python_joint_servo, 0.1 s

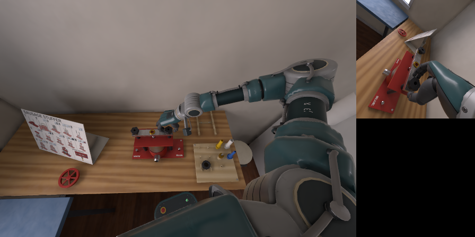R joints 87 57 -118 119 67 -27 4, 432 -86 272, 4 -1 -100, 41 91 1, 46, tips 15 16 124, 24 77 125, 6 77 125, -10 41 63, -21 39 58. Torso joints 899. Base. Camera 121 -28 838, 53 -18 -83, -33 -94 0
arm.servo_j([1.520, 0.987, -2.054, 2.077, 1.178, -0.480, 0.064])
arm.gripper.move(0.046)
arm.move_thumb(0.015, 0.016, 0.124)
arm.move_index(0.024, 0.077, 0.125)
arm.move_middle(0.006, 0.077, 0.125)
arm.move_ring(-0.010, 0.041, 0.063)
arm.move_little(-0.021, 0.039, 0.058)
torso.move(0.899)
base.move(0.000, 0.000, 0.000)

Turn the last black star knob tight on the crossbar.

arm.servo_j([1.586, 0.950, -2.117, 1.999, 1.623, -0.456, -0.488])
arm.move_ring(-0.010, 0.041, 0.065)
